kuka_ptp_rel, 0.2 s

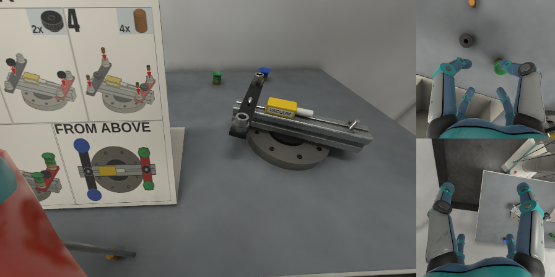R joints 95 66 -67 85 -75 105 132, 491 -309 360, 0 0 -100, 0 100 0, 126, tips 0 -73 123, 72 0 123, 0 72 123, -72 0 123. L joints 78 96 -104 114 -88 57 46, 354 474 93, 1 0 -100, 96 27 1, 66, tips 0 40 123, 40 0 123, 0 -39 123, -40 0 123. Torso joints 513. Base. Head 34 46. Camera 143 45 258, 58 39 -72, 56 -83 0

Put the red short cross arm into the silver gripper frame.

L: PTP_REL {A1 -2.77, A2 6.35, A3 -0.64, A4 0.03, A5 1.21, A6 -2.15, A7 -11.00}
L: GRIP(65.9)
